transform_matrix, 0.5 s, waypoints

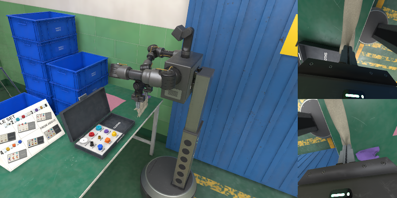R 388 -135 937, 1 0 -100, 100 3 1, 2. L 368 51 933, 0 0 -100, -100 -4 0, 3. Base. Camera -281 1333 1845, 34 -80 -50, -90 -44 8
right matrix: -0.030 1.000 0.005 0.388 1.000 0.030 0.005 -0.135 0.005 0.006 -1.000 0.937; gripper: 0.002
left matrix: 0.035 -0.999 -0.004 0.368 -0.999 -0.035 -0.001 0.051 0.001 0.004 -1.000 0.933; gripper: 0.003
base: 0.000 0.000 0.000

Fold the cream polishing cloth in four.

right matrix: -0.031 1.000 0.004 0.402 1.000 0.031 0.004 -0.134 0.004 0.004 -1.000 0.924; gripper: 0.000
left matrix: 0.035 -0.999 -0.004 0.383 -0.999 -0.035 -0.001 0.051 0.001 0.004 -1.000 0.920; gripper: 0.005
